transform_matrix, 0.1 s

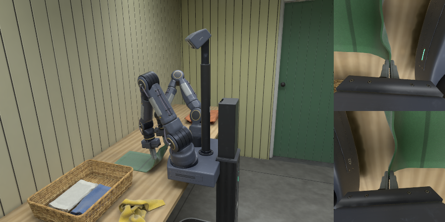R 284 -124 914, -16 1 -99, 99 0 -16, 3. L 279 89 920, -17 0 -99, -99 1 17, 3. Base. Camera -362 1303 1612, 39 -88 -28, -92 -39 -5
right matrix: 0.000 0.987 -0.158 0.284 1.000 0.001 0.006 -0.124 0.006 -0.158 -0.987 0.914; gripper: 0.003
left matrix: -0.007 -0.986 -0.167 0.279 -1.000 0.007 0.000 0.089 0.001 0.167 -0.986 0.920; gripper: 0.003
base: 0.000 0.000 0.000

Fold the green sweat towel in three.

right matrix: 0.009 0.994 -0.112 0.304 1.000 -0.008 0.005 -0.126 0.004 -0.112 -0.994 0.918; gripper: 0.000
left matrix: -0.015 -0.992 -0.122 0.301 -1.000 0.016 -0.001 0.087 0.003 0.122 -0.993 0.926; gripper: 0.000
